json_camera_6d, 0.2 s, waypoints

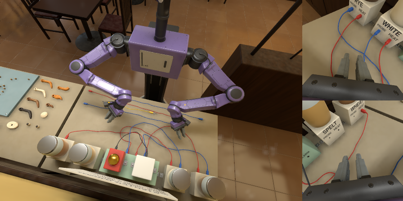R -280 123 910, -59 70 39, -61 -71 35, 21. L 200 233 911, 28 90 34, -89 37 -26, 21. Base. Camera 993, 5 -47 -88
{"right": {"position": [-0.280, 0.123, 0.910], "rotation": [-0.523, 0.031, -0.852, -0.612, -0.709, 0.350], "gripper": 0.021}, "left": {"position": [0.200, 0.233, 0.911], "rotation": [0.354, 0.229, -0.907, -0.893, 0.370, -0.255], "gripper": 0.021}, "base": [0.000, 0.000, 0.000]}

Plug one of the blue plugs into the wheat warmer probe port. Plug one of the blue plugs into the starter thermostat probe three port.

{"right": {"position": [-0.332, 0.083, 0.944], "rotation": [-0.604, -0.089, -0.792, -0.418, -0.810, 0.410], "gripper": 0.021}, "left": {"position": [0.205, 0.195, 0.937], "rotation": [0.488, 0.155, -0.859, -0.770, 0.540, -0.340], "gripper": 0.021}, "base": [0.000, 0.000, 0.000]}
